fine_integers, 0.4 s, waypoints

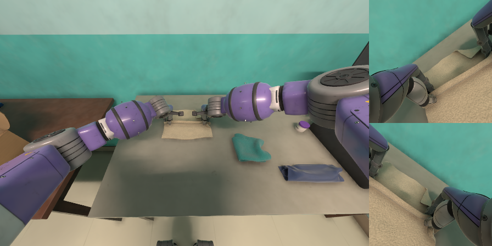R 616 -105 18, 1 0 -100, 100 0 1, 2, tips 15 33 126, 23 50 125, 4 50 125, -12 47 122. L 615 80 18, 1 0 -100, -100 0 -1, 1, tips 15 -34 125, 21 -50 126, 4 -50 126, -12 -47 122. Base. Head 0 49. Camera 160 0 519, 66 0 -75, 0 -100 0
61611,-10541,1775,22166,22132,175,157,1543,3341,12553,2312,4955,12544,439,5041,12481,-1232,4697,12199,61481,7993,1762,-22156,22146,-153,145,1450,-3375,12529,2101,-5042,12564,407,-5000,12623,-1235,-4718,12208,0,0,0,13,8517

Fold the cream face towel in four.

61586,-10589,1966,22119,22182,175,0,1873,6786,11095,1900,3254,11734,485,4240,12071,-1226,4742,12187,61483,8092,2042,-22081,22140,-176,0,1857,-6506,11165,1907,-3229,11726,483,-3999,12095,-1232,-4789,12202,7,-32,1,17,8514
